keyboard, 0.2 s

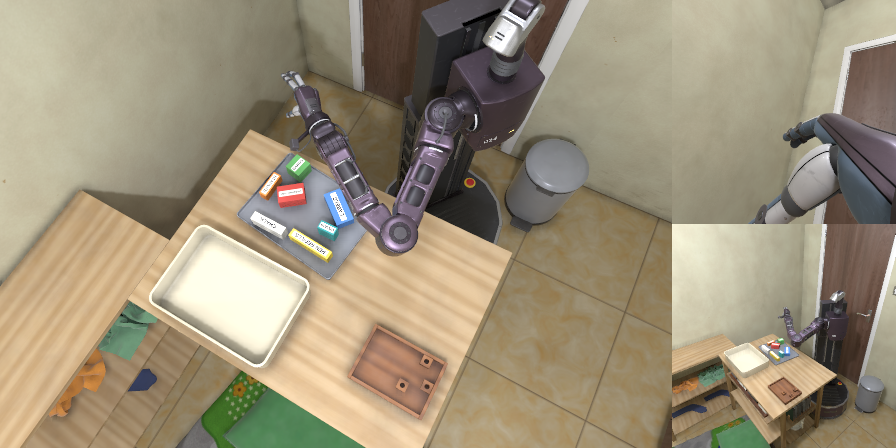R -193 1006 773, -61 52 60, 3 -74 67, 81, tips 13 -11 103, 20 89 104, 6 90 105, -8 33 56, -18 33 50. Base. Camera 2148, -6 92 38, 100 7 0

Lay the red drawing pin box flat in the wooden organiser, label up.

> a11 f41 s14 k8 l2
